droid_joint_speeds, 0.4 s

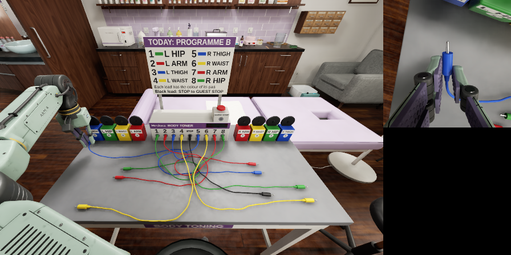R joints -77 103 88 66 -100 -97 -6, 682 442 83, 1 3 -100, 30 -95 -3, 12. Torso joints 590. Base. Head 0 39. Camera 242 0 511, 78 0 -63, 0 -100 0

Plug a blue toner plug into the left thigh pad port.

[0.29, -0.11, 0.07, -0.60, 0.11, 0.04, 1.01, 1.00, -0.001, 0.000, 0.000, 0.000, 0.00, 0.00]
